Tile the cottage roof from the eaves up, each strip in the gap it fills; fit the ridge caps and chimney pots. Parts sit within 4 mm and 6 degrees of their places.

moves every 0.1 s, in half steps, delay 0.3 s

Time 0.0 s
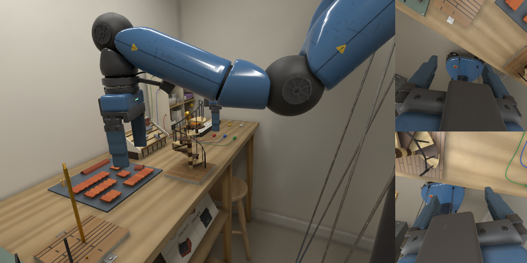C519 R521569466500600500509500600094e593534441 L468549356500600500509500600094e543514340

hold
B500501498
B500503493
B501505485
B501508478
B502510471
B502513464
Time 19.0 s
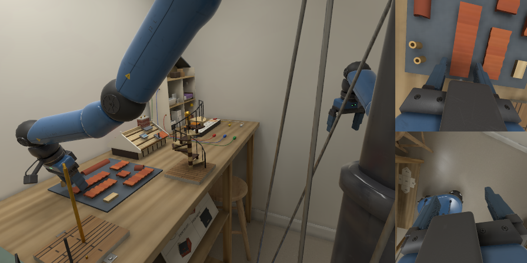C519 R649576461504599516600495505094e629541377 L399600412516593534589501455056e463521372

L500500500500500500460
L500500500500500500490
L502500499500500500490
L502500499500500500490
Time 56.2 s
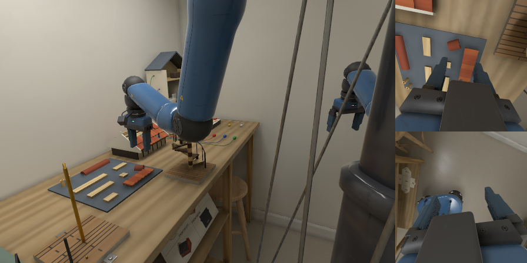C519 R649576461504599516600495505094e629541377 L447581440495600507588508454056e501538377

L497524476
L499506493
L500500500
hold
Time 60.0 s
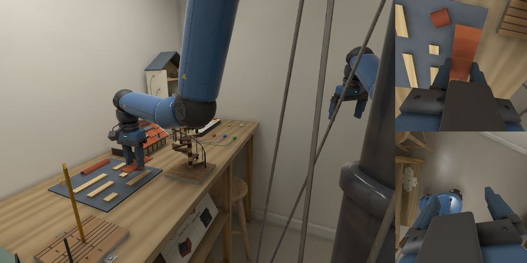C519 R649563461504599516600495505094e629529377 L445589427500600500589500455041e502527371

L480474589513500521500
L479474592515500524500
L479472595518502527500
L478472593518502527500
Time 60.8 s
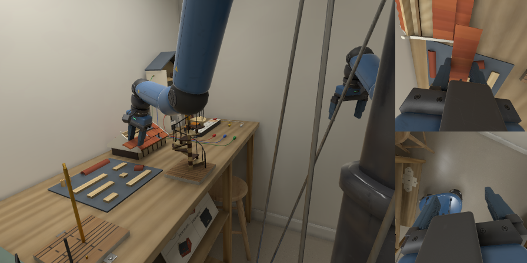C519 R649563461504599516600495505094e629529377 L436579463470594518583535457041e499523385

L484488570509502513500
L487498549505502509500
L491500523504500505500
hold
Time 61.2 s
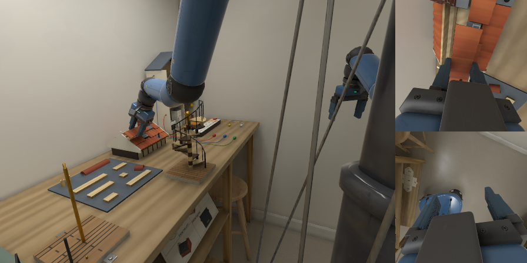C519 R649563461504599516600495505094e629529377 L432575483455585527576553462041e496517396

L502498499
hold
L500500500
L494508502
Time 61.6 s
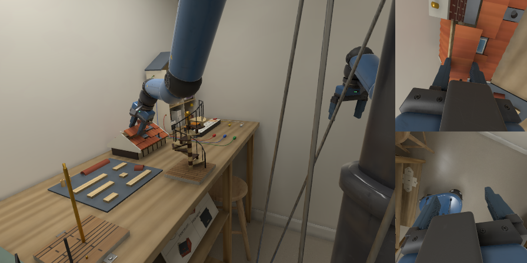C519 R649563461504599516600495505094e629529377 L430575488452583529574556463041e495514401

L491514505500498500500
L494514508
L497512508
L497512508
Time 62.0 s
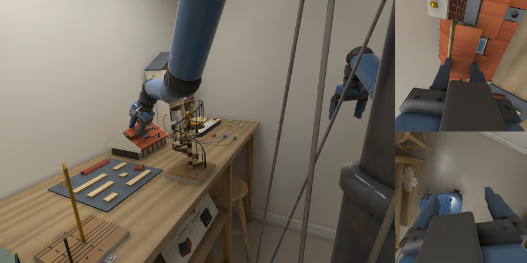C519 R649563461504599516600495505094e629529377 L429576488452583529574556463041e494514401

L495512504
L496508498
L495502494
L496502495497498503500
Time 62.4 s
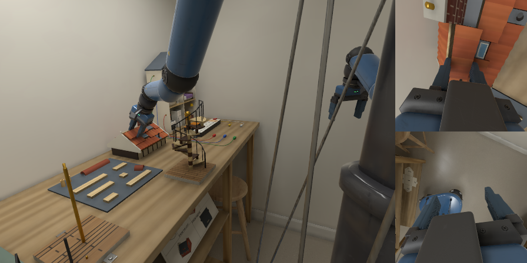C519 R649563461504599516600495505094e629528377 L428579490452583528575556463041e493511405

L496504498494496505500
hold
L499502498497500500500
hold
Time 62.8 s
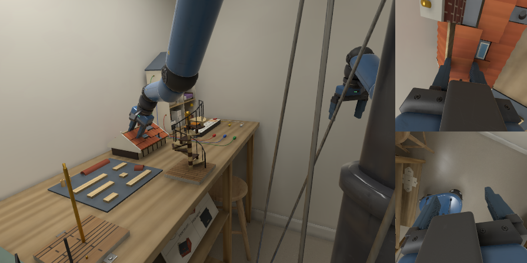C519 R649563461504599516600495505094e629529377 L428580490451583527574556463041e492511405

hold
L497502497500500500510
L497502497500500500506
hold
hold
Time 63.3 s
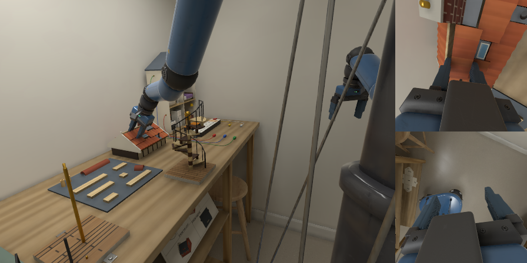C519 R649563461504599516600495505094e629528377 L428580490450583525574556463041e492510407

hold
L497500500
hold
hold
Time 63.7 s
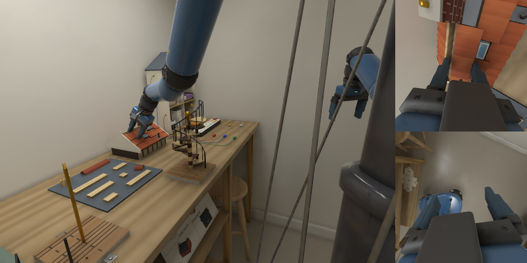C519 R649563461504599516600495505094e629529377 L427580490450583525574556463047e492510406

L508484493
L518468484499504498500
L528476462494520490500
L531492444487536482500
L527510437484548479500
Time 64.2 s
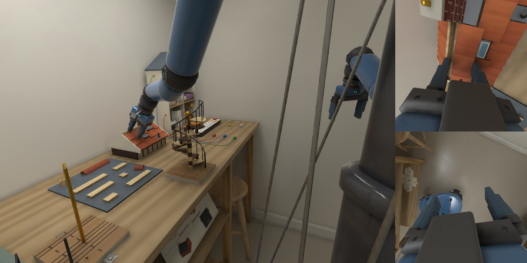C519 R649563461504599516600495505094e629529377 L428579489450583525574556463047e493511405

L523524435482554479500
L517530437479556481500
L516530439477556483500
L516532439474554485500
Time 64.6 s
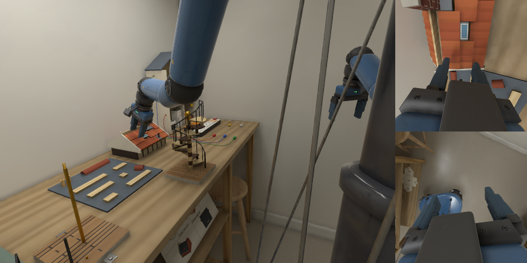C519 R649563461504599516600495505094e629528377 L434577478466590529568544441047e495518394

L514534437471554488500
L513534436471554491500
L512536434473552494500
L510538444479542497500
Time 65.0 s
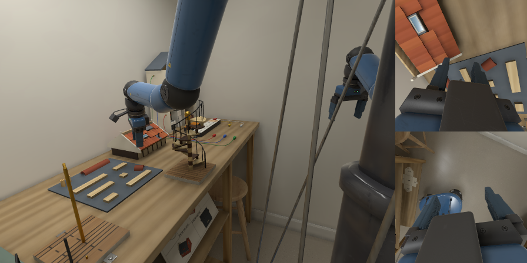C519 R649563461504599516600495505094e629528377 L438584464490597521541524412047e493520389

L506534461483530499500
L503520479490516501500
hold
hold
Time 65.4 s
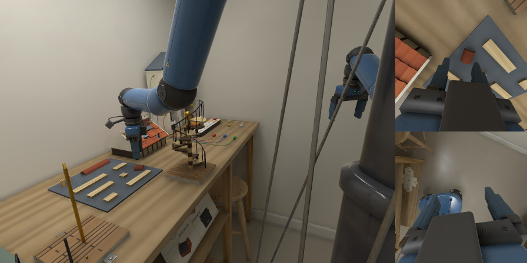C519 R649563461504599516600495505094e629529377 L441592451500600504505504400047e492519388

hold
L498520501
L498540501502500499500
L500540500
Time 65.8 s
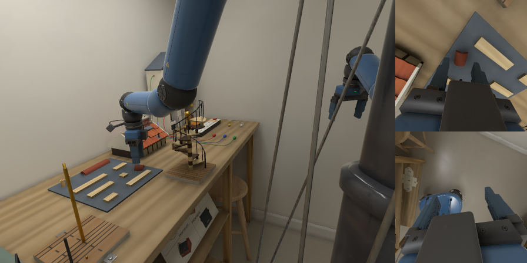C519 R649563461504599516600495505094e629529377 L441594448500600499498499400047e492519388

L498530501
L500520500
L500510500500500500460
L500504500500500500460
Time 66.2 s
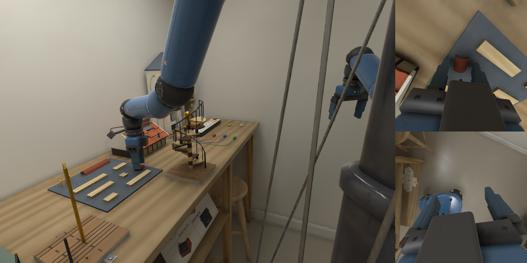C519 R649563461504599516600495505094e629529377 L441602449500600500498500400047e490518390

L500502500500500500460
L500500500501500502460
hold
L500500500500500500500
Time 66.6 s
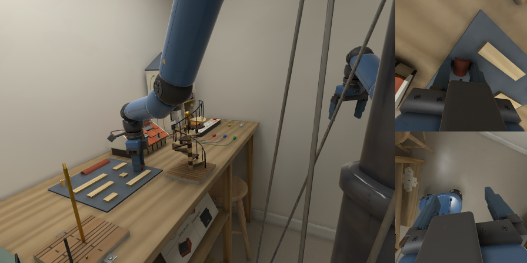C519 R649563461504599516600495505094e629528377 L441604449500600500498500400033e489517391

hold
hold
hold
L502474499
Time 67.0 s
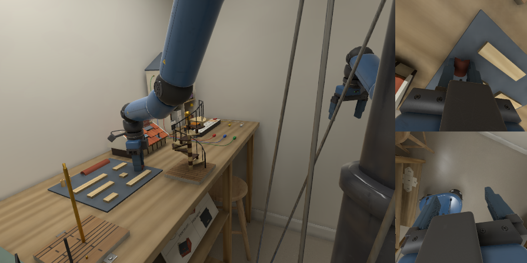C519 R649563461504599516600495505094e629529377 L441604449500600500498500400029e489517391

L498446501500496500500
L492424515500488500500
L482410529500478500500
L477406538499470498500
L476408542499466498500
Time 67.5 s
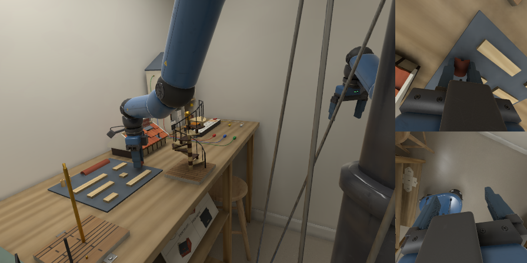C519 R649563461504599516600495505094e629528377 L441599449500600500499500400029e491519389

L476412542500464500500
L476416539500464500500
L477416538500464500500
L479418537500464500500
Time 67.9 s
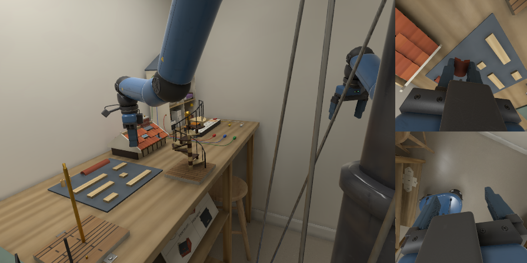C519 R649563461504599516600495505094e629528377 L436578457500600500520500402029e487515395

L479422537500464500500
L477422538500464500500
L477420538500464500500
L477420538500464500500
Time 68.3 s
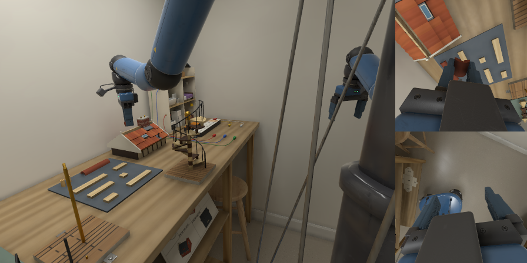C519 R649563461504599516600495505094e629529377 L431559465500600500547500412029e481507403

L476418539500464500500
L476412542500464500500
L474410544500466500500
L474412541500468500500
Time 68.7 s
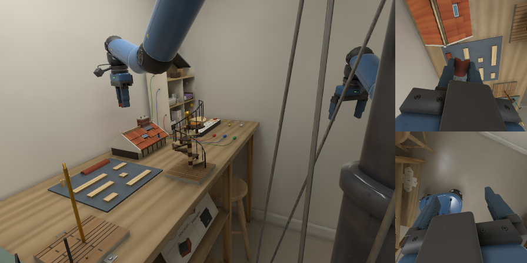C519 R649563461504599516600495505094e629529377 L426542474500600500570500428029e475496411

L479426534500476500500
L485444526500484500500
L491470514
hold
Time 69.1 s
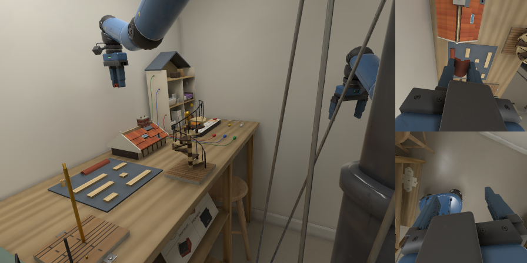C519 R649563461504599516600495505094e629528377 L420522483500600500586500449029e468478421

L500500500
hold
hold
B503498500
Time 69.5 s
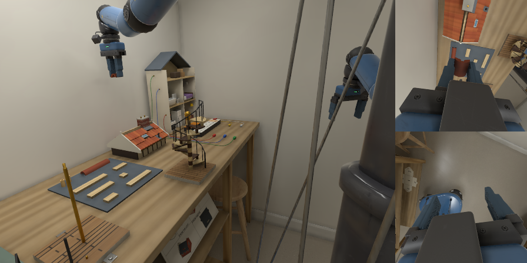C519 R649563461504599516600495505094e629529377 L418515487500600500590500456029e466469424

B508495500
B513492500
R504504505500500500500 B518490500
R502504506 B523487499
R501502504 B527485499
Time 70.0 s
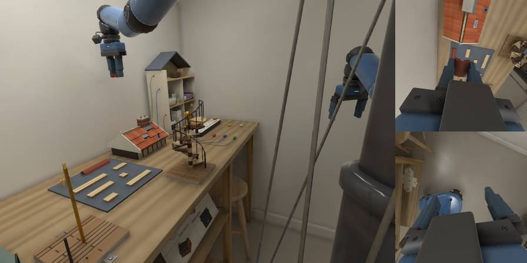C519 R649563462504599517600495505094e630529378 L419515488500600500590500456029e467469426

B529483500
B530482500
B530482500
B530483499
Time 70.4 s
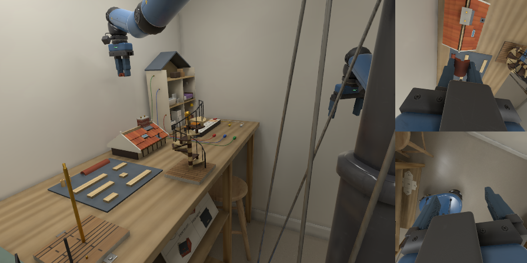C519 R655563472504598517600495505094e635529388 L424515499500600500589500455029e472469436

B529483499
B527484500
B524486500
B520489500
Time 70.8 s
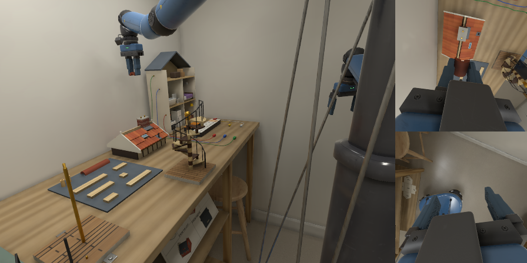C519 R662563486504599517600495505094e642529402 L432515513500600500589500455029e479469450

B515492500
B509494500
B504497500
hold
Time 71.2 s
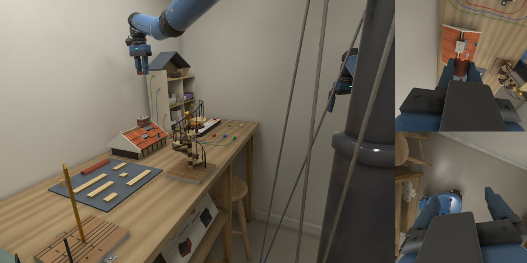C519 R668564498504599516600495505094e648529413 L438515525500600499589500455029e485469462

hold
hold
hold
hold
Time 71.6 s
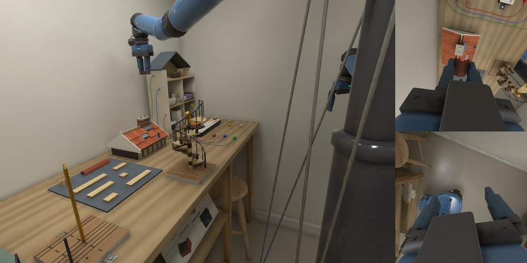C519 R669564501504599517600495505094e649529416 L439515527500600500589500455029e486469464

hold
hold
hold
hold
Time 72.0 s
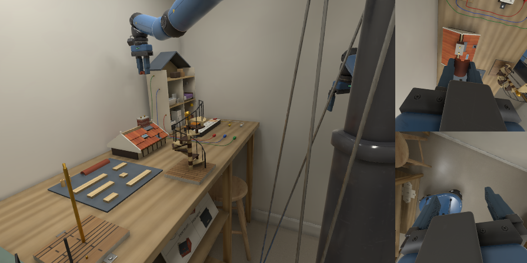C519 R669563500504599517600495505094e649529416 L438515527500600500589500455029e486469464

R499500498 L499500498
R500508500e500508500 L500508500e500508500
R500520500e500520500 L500518500e500520500
R501530502e500532500 L501530502e500532500
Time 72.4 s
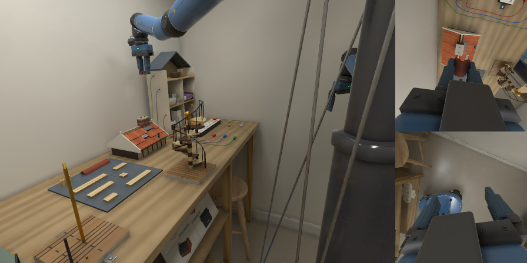C519 R669563500504599517600495505094e649529416 L439515527500600500589500455029e486469464

R500538500e500538500 L500540500e500540500
R500548500e500540497 L500548500e502544499
R500548500e500540497 L500546500e500542500
R500544500e499540498 L502544499e500542500
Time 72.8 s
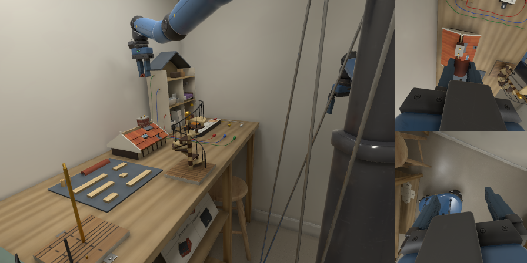C519 R669568500504599517600495505094e649533416 L438519527500600500589500455029e486473464

R502540499e500540500 L502540499e500540500
R502536499e500540500 L500536500e500538500
R500536500e500540500 L500536500e500538500
R500538500e500540500 L500538500e500540500
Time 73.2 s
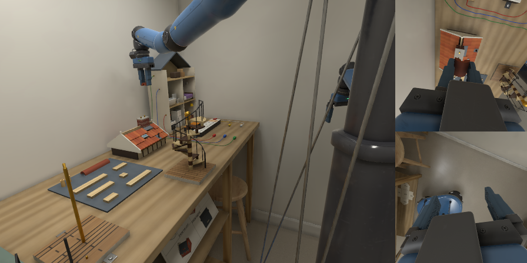C519 R669578500504599517600495505094e649542416 L439530527500600500589500455029e486483464

R500540500e500540500 L499540498e500540500
R499540498e500540500 L499540498e500540500
R499538498e500540500 L500538500e500540500
R500540500e500540500 L500538500e500540500
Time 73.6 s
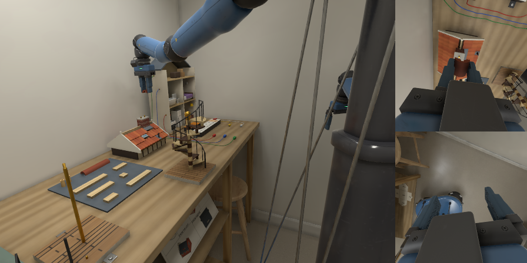C519 R669587500504599517600495505094e649551416 L439539527500600500589500455029e486491464

R500538500e500540500 L500536500e500540500
R502538499e500540500 L502538499e500540500
R502538499e500540500 L502538499e500540500
R500536500e501540502 L500536500e500538500
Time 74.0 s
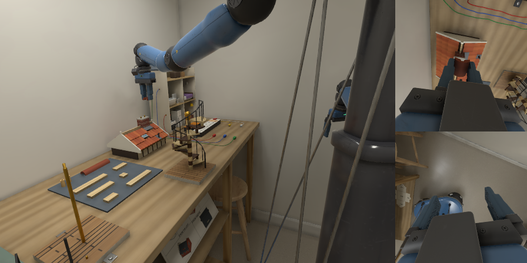C519 R669596500504599517600495505094e649560416 L438548527500600500589500455029e486500464

R500528500e501540504 L500528500e498536501
R500516500e501528504 L500516500e498526501
R500506500 L500506500
hold
